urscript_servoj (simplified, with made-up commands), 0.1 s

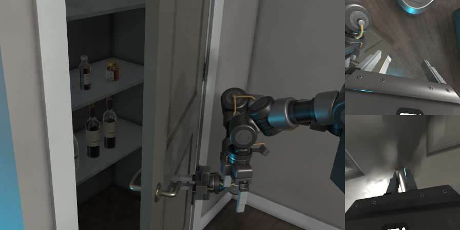R joints 90 33 -124 112 -22 -98 56, 648 -275 902, 94 -32 -10, -9 6 -99, 19. L joints 135 -17 -137 81 -32 50 -164, 524 -52 1001, 0 0 -100, 0 100 0, 110. Torso joints 641. Camera 909 836 1685, -19 -89 -42, -98 18 5
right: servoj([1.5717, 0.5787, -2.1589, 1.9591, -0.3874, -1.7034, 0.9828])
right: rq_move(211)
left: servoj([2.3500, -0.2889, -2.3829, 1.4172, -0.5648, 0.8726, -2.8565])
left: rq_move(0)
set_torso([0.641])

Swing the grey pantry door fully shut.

right: servoj([1.5635, 0.5806, -2.1489, 1.9522, -0.3897, -1.6959, 0.9606])
right: rq_move(254)
left: servoj([2.3487, -0.2890, -2.3846, 1.4148, -0.5645, 0.8738, -2.8579])
